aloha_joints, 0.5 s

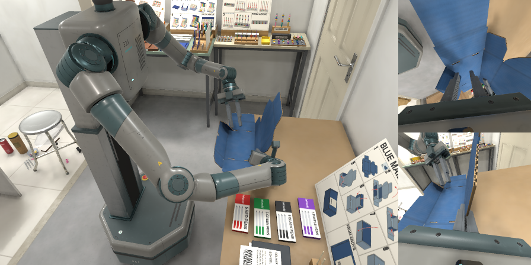R joints 43 24 -52 66 -72 70 -66, 621 -24 822, -16 86 -48, 95 0 -31, 2. L joints 15 44 -34 116 -113 59 -60, 511 145 831, 25 -66 -71, 94 -1 34, 32. Torso joints 772. Base. Camera 540 -838 1590, -16 75 -64, 98 18 -4
[0.261, 0.771, -0.593, 2.023, -1.969, 1.032, -1.051, 0.25, 0.750, 0.421, -0.914, 1.148, -1.249, 1.223, -1.149, 0.02, 0.772, 0.000, 0.000, 0.000]

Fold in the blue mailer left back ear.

[0.260, 0.833, -0.491, 1.720, -1.442, 1.111, -1.456, 0.32, 0.747, 0.420, -0.911, 1.147, -1.247, 1.219, -1.153, 0.00, 0.773, 0.000, 0.000, 0.000]
